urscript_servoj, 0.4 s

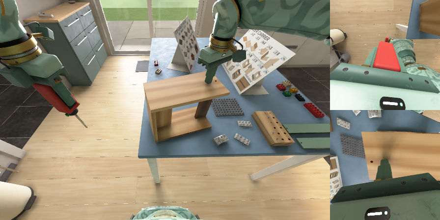R joints 117 30 -105 84 -106 104 -12, 551 -167 259, 0 0 -100, -51 86 0, 0. L joints 130 63 -102 121 149 -119 84, 401 283 307, 1 2 -100, -24 -97 -2, 42. Torso joints 297. Base. Head 0 50. Camera 160 0 548, 64 0 -77, 0 -100 0
servoj([2.0506, 0.5234, -1.8387, 1.4642, -1.8558, 1.8179, -0.2149]) # right
rq_move(255) # right
servoj([2.2630, 1.0965, -1.7862, 2.1143, 2.5997, -2.0752, 1.4722]) # left
rq_move(158) # left
set_torso([0.297])
set_base([0.000, 0.000, 0.0000])
set_head([-0.0014, 0.8737])

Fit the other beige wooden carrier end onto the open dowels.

servoj([2.0075, 0.5264, -1.8437, 1.4699, -1.8712, 1.7767, -0.1909]) # right
servoj([2.2620, 1.0905, -1.7864, 2.1060, 2.6013, -2.0765, 1.4702]) # left
rq_move(181) # left
